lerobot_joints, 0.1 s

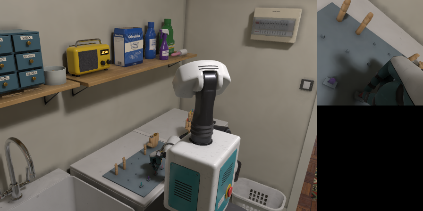R joints -8 42 108 29 -60 21, 425 -418 898, 0 0 -100, 99 -10 0, 0, tips 15 42 124, 16 54 125, 6 44 71, -10 40 63, -21 39 57. Torso joints 430. Base. Camera -276 630 1761, 52 -78 -35, -83 -56 3
{"j1.pos": -7.8, "j2.pos": 41.8, "j3.pos": 107.9, "j4.pos": 29.0, "j5.pos": -60.3, "j6.pos": 20.6, "grip.pos": 0, "thumb_x.pos": 14.9, "thumb_y.pos": 42.0, "thumb_z.pos": 124.0, "index_x.pos": 16.4, "index_y.pos": 53.7, "index_z.pos": 125.3, "middle_x.pos": 6.1, "middle_y.pos": 43.6, "middle_z.pos": 71.2, "ring_x.pos": -10.0, "ring_y.pos": 40.0, "ring_z.pos": 63.1, "little_x.pos": -21.0, "little_y.pos": 39.1, "little_z.pos": 57.0, "t1.pos": 430.3, "forward.pos": 0.0, "left.pos": 0.0, "turn_left.pos": 0.0}

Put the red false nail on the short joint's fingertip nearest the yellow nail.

{"j1.pos": -7.7, "j2.pos": 45.8, "j3.pos": 110.7, "j4.pos": 29.6, "j5.pos": -62.9, "j6.pos": 26.7, "grip.pos": 0, "thumb_x.pos": 15.7, "thumb_y.pos": 49.8, "thumb_z.pos": 120.9, "index_x.pos": 18.4, "index_y.pos": 44.9, "index_z.pos": 122.6, "middle_x.pos": 6.1, "middle_y.pos": 43.6, "middle_z.pos": 68.9, "ring_x.pos": -10.1, "ring_y.pos": 40.0, "ring_z.pos": 60.8, "little_x.pos": -20.5, "little_y.pos": 40.1, "little_z.pos": 54.8, "t1.pos": 430.4, "forward.pos": 0.1, "left.pos": 0.3, "turn_left.pos": 0.0}
